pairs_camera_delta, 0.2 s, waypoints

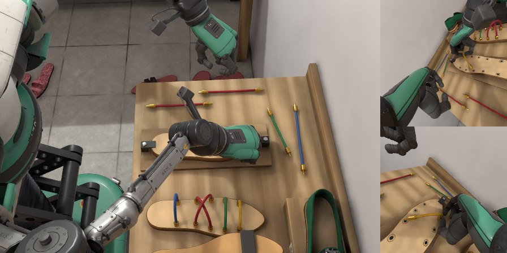R 110 57 1022, 8 45 89, 95 -30 7, 1, tips 18 34 106, 19 57 107, 6 44 70, -10 42 61, -22 40 56. L 60 -129 1055, 4 54 84, -83 -45 33, 7, tips 18 -31 106, 18 -64 108, 7 -44 74, -10 -40 66, -22 -39 59. Base. Camera 1813, -3 -54 -84

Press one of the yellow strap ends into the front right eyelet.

R: position x=+1 y=+0 z=-3 grip=+7 thumb thumb_x=+0 thumb_y=-4 thumb_z=+0 index index_x=-1 index_y=+7 index_z=+1 middle middle_x=+0 middle_y=+0 middle_z=+5 ring ring_x=+0 ring_y=-2 ring_z=+4 little little_x=+0 little_y=+0 little_z=+1 | L: position x=+0 y=+0 z=+0 grip=+1 thumb thumb_x=+0 thumb_y=+0 thumb_z=+0 index index_x=+0 index_y=+0 index_z=+0 middle middle_x=+0 middle_y=+0 middle_z=-1 ring ring_x=+0 ring_y=+0 ring_z=+0 little little_x=+0 little_y=+0 little_z=+0 | base forward=+0 left=+0 turn_left=+0.0
